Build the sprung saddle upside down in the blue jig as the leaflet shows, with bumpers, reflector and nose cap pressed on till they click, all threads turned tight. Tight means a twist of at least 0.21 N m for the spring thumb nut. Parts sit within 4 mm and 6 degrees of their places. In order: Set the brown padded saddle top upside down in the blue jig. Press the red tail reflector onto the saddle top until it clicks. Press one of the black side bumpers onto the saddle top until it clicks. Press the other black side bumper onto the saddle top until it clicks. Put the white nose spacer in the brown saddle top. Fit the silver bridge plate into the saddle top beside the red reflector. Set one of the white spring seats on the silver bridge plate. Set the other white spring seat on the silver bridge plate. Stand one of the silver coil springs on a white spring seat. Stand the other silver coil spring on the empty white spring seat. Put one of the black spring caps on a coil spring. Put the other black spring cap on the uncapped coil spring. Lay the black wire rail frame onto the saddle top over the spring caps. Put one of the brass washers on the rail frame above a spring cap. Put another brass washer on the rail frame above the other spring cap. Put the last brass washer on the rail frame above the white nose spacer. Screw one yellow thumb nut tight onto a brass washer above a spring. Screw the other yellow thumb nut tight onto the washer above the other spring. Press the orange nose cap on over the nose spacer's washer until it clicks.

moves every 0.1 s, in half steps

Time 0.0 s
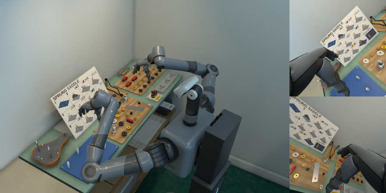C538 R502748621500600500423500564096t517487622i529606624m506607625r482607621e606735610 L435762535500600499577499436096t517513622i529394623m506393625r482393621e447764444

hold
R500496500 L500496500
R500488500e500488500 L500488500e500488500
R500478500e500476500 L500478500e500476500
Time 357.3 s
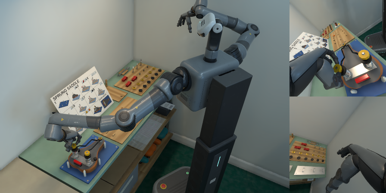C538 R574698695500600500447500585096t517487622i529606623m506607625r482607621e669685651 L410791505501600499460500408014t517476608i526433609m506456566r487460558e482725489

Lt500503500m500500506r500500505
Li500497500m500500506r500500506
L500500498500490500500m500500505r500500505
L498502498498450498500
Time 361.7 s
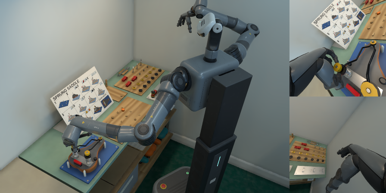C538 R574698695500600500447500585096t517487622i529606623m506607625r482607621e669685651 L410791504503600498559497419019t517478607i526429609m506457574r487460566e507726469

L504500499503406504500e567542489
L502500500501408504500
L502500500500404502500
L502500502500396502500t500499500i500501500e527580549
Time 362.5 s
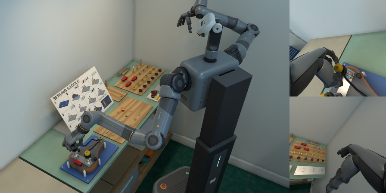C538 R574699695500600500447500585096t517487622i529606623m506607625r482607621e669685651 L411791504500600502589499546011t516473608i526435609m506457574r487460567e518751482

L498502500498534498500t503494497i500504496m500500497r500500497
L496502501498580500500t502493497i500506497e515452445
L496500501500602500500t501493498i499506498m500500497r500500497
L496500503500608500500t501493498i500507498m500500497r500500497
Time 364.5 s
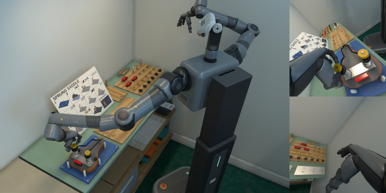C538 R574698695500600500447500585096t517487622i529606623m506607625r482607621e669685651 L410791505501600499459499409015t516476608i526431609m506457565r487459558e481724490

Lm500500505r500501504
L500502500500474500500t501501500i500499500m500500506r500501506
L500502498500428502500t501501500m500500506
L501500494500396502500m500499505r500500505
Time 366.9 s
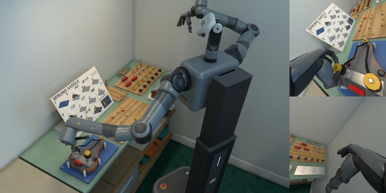C538 R574698695500600500447500585096t517487622i529606623m506607625r482607621e669685651 L410791505501600499523499403009t517471607i526435608m506456567r487460559e498726474

L501502506500612498500
L503502506500612498500m500499498r500499499
L505500503500610498500
L504498501498582498500t501496499i500503499m500500499
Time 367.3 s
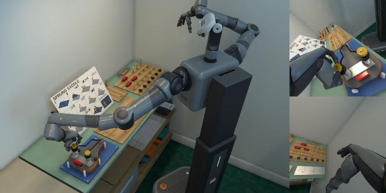C538 R574698695500600500447500585096t517487622i529606623m506607625r482607621e669685651 L410791506500600500444500417010t517472607i526436607m506455564r487458557e478723494

L502498500498540498500t500499500i500499500m500501501r500501501
L502498500498512498500t500501500i500499500
Lt500502500i500499500
Lt500502501i500498500
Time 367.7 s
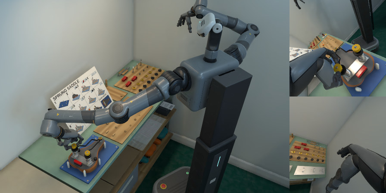C538 R574698695500600500447500585096t517487622i529606623m506607625r482607621e669685651 L410791506500600499430499429012t517473608i526434608m506456565r487459558e474722500

Lt500503500i500497500
Lt500504500i500496500
Li500498500m500500502r500500501
Lm500500505r500500504
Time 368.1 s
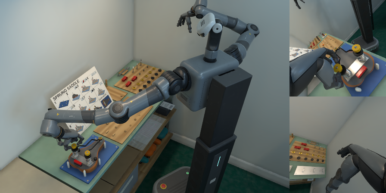C538 R573698695500600500447500585096t517487622i529606623m506607625r482607621e669685651 L410791506501600499430499429017t517477608i526430608m506456565r487459558e474722500

L500500498500482500500i500499501m500500506r500501506
L500502498500438500500t501501500m500500506r500501506
L499502496502400500500m500500505r500500505
L499498494502386500500e594514392
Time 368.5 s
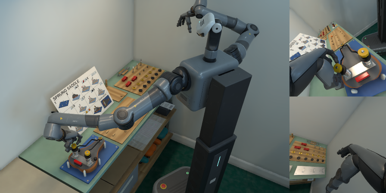C538 R573699695500600500447500585096t517487622i529606623m506607625r482607621e669685651 L410792506502600498465499406019t517478608i526429609m506456572r487460565e483725488

L499496494502384502500m500500502
L501496496500382502500
L501498496500386502500m500500501e599494428
L502500498502396502500e584498450
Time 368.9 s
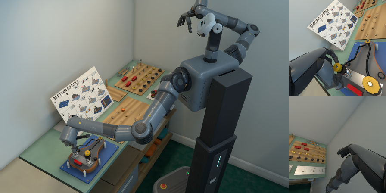C538 R574698695500600500447500585096t517487622i529606623m506607625r482607621e669685651 L410791504503600498549497413019t518478608i526429609m506456574r487460566e504725469

L502500498503404504500e576540481
L502500498501406504500e569566505
L502500500500406502500
L502500502500404502500t500495500i500505500e535572536
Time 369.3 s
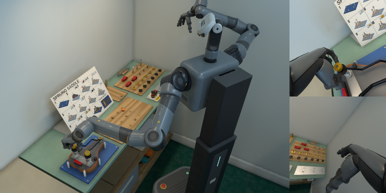C538 R574698695500600500447500585096t517487622i529606623m506607625r482607621e669685651 L411791503502600501594498467019t518478608i526429609m506456575r487460566e518735468

L503500504498396502500t500490500i499510500
L503500504498406502500t500498499i500502499
Lt500497499i500503498m500500498r500500498
L498502502498510500500t501495497i500505496m500500497r500500497
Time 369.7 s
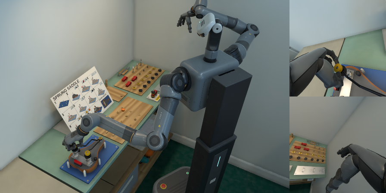C538 R573699695500600500447500585096t517487622i529606623m506607625r482607621e669685651 L411791504501600501597499525012t517474607i526434608m506456575r487460566e520748478

L498502500498562500500
L498500498500592500500t501496499i500503499m500500497r500500497
L498500498502600500500t501496499m500500497r500500497
L498502498502598500500t500495499i499505498m500500497
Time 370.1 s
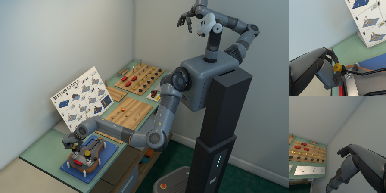C538 R574698695500600500447500585096t517487622i529606623m506607625r482607621e669685651 L411791504501600500594499467010t518472607i526435608m506456571r487460562e518735469

L498502500500594500500t500495498m500500497r500500497e448448491
L496500503500592500500t500492498i499508497m500500497
L499500504502598498500m500500497r500499497
L499500504502604498500m500500497
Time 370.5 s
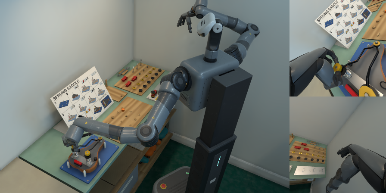C538 R574698695500600500447500585096t517487622i529606623m506607625r482607621e669685651 L411791504502600499550498413009t517471606i526435607m506456567r487459559e505728470

L499500506502608500500i499508498m500500497r500499498
L501500506502608500500r500499498
L503500506500606498500
L503500506500604498500t501494498i499507497m500499499r500499499
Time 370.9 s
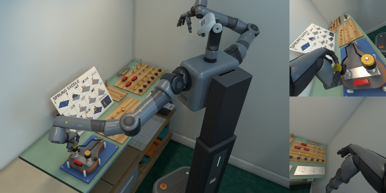C538 R574698695500600500447499585096t517487622i529606623m506607625r482607621e669685651 L410791505501600500473500404009t516472607i526436608m506456564r487458557e485725485

L503498504500574498500t501497499i500503499
L502498502498532498500t501500500i500499500m500500501r500501501
Lt500501500i500498500m500501501r500501501
Lt500502500
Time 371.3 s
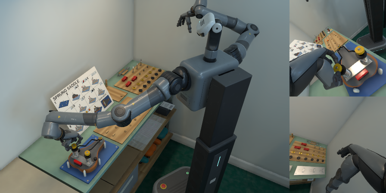C538 R573699695500600500447500585096t517487622i529606623m506607625r482607621e669685651 L410791506501600499442500418011t517473607i526434608m506456564r487458557e477723495

Lt500502500i500498500
Lt500504501i500496500
Lt500504501
Lt500503500r500500501
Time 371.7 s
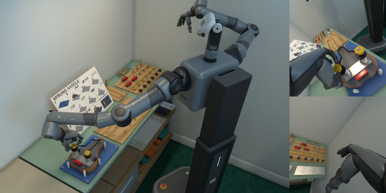C538 R573698695500600500447500585096t517487622i529606623m506607625r482607621e669685651 L411791506501600499442500418016t516476608i526431608m506456565r487458557e477723495

L500500500500486500500m500500505r500501505
L498502498500446500500m500500506r500501505
L497502496500412502500t501501500m500501507r500501506
L499496494502398502500i500499500m500500506r500500505
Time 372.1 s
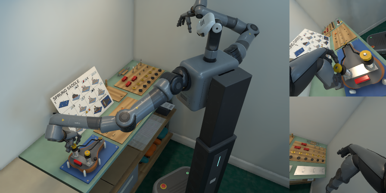C538 R573699695500600500447500585096t517487622i529606623m506607625r482607621e669685651 L410792506502600498475499403018t517478607i526430608m506457570r487460562e485726486

L501494494502396502500r500500504e595510414
L499498494500396502500i500499501
L499500496500396502500
L502500498502402502500e579508459
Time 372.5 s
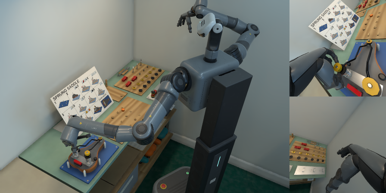C538 R574698695500600500447500585096t517487622i529606623m506607625r482607621e669685651 L410791504502600499551498414019t517479608i526429609m506457574r487460566e505727470

L502500498502406502500m500500501e570526478
L502500498500408502500e560540496
L502500500500410502500
L502500502500408502500
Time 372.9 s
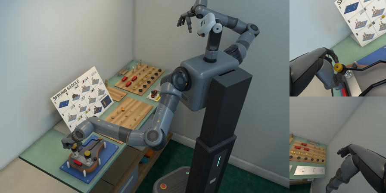C538 R574698695500600500447500585096t517487622i529606623m506607625r482607621e669685651 L411791503502600501594498467019t517479608i526429609m506457575r487460566e517734468

L502500502498402502500t500498500i500502500
L502500502498396502500t500493500i499508500
L503500504498400500500t500492500i500506500
L503500504498436500500t500497499i500503498m500500499
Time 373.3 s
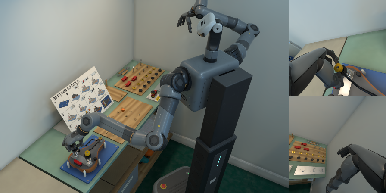C538 R574698695500600500447500585096t517487622i529606623m506607625r482607621e669685651 L411791504501600502592498539012t517474608i526434610m506457575r487460566e518749480

L500500502496484501500t500503500i500502499
L498502500498538500500t501500499i499505498m500500498r500500499
L496500499500582500500t501496498i499508497m500500497r500500497
L498500498500602500500t501493498i499508497m500500497
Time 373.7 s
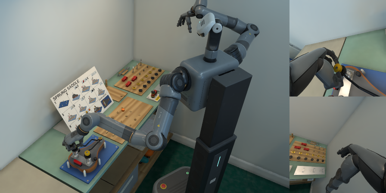C538 R574698695500600500447500585096t517487622i529606623m506607625r482607621e669685651 L411791504501600501598499519011t517474607i526436608m506456573r487459565e519746476

L498500500500606500500m500500497r500500497
L498498502500602500500t500493498i499509497m500500497r500500497
L500500502502596500500m500500497
L500500500502592500500t501493498i499510497m500500497r500500497e451460499
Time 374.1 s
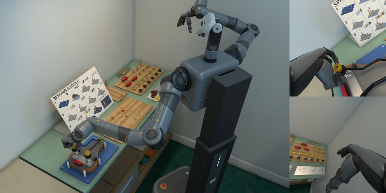C538 R574698695500600500447500585096t517487622i529606623m506607625r482607621e669685651 L411792504502600500584498446009t517472607i525437608m506456569r487459561e514729466

L500500502502590500500i499510496m500500497r500500497
L499500504502594500500m500500497
L501500504502600500500m500500497r500499498
L501500506502604500500
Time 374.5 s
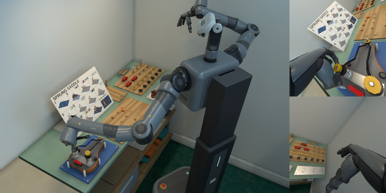C538 R574698695500600500447500585096t517487622i529606623m506607625r482607621e669685651 L410792505501600500529500404009t516472607i525437609m506456566r487459558e499727473

L501500506500606500500
L503498504500594500500t501495499i499506498m500499499
L502498502500554498500t500499500i500502500m500500501
L502498500498518498500t500501500i500499500m500500501
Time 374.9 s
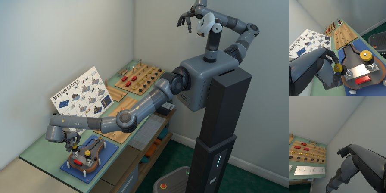C538 R573699695500600500447500585096t517487622i529606623m506607625r482607621e669685651 L410791506501600501466501406010t516473608i525436609m506456564r487458558e483725488

L502498498498504500500t500502500i500499500
Lt500502499i500498499
Lt500503499i500498499
Lt500505500i500494499m500500502r500501503
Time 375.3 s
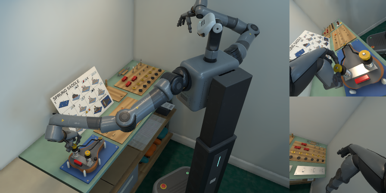C538 R574698695500600500447500585096t517487622i529606623m506607625r482607621e669685651 L411791505501600500464500407013t516475607i526434609m506456565r487458558e483724488

Lt501503500m500500506r500501505
Lm500500506r500501506
L500502500500474500500t501500500m500500506r500500505
L498502498498434500500m500500504r500500504
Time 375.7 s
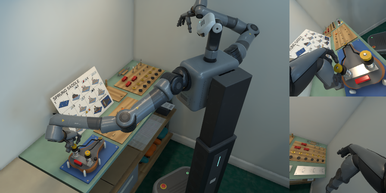C538 R573698695500600500447500585096t517487622i529606623m506607625r482607621e669685651 L410791506501600500472500404019t517478607i526429609m506456572r487460564e484725486

L499500496498408502500m500500503
L501498494500402502500e591506425
L501496494502402502500r500500501
L499498496500404502500
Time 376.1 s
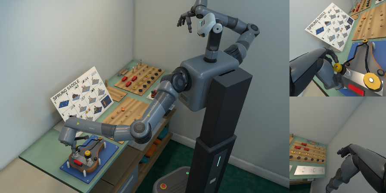C538 R574698695500600500447500585096t517487622i529606623m506607625r482607621e669685651 L410792504502600499541498409019t517478607i526429609m506456574r487460566e502726471

L502500500500406502500e572512466
L502502500502408502500e567532485
L502500500503408504500
L504498499500404502500e545562520
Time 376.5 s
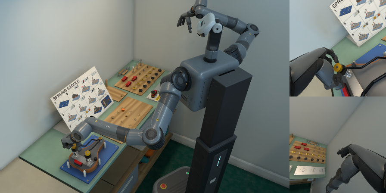C538 R574698695500600500447500585096t517487622i529606623m506607625r482607621e669685651 L411792504502600500590498457019t517478607i526429609m506456574r487460567e516731467

L504498501500402502500t500496500i499504500
L502500502498400502500t500490500i499509500
L501500504498418502500t500499500i500501500
Lt501497499i500502499m500500499r500500498
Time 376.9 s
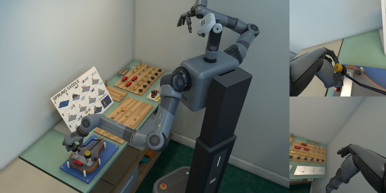C538 R574698695500600500447500585096t517487622i529606623m506607625r482607621e669685651 L411791504501600502597499525012t516474608i526434609m506456574r487460567e520746477

L498500502498514500500t502495498i500503498m500500497r500500497
L498502498498564498500t501491497i499507497
L498500498500594500500m500500497r500500497
L496500499500598500500t500492498i499507498m500500497r500500497
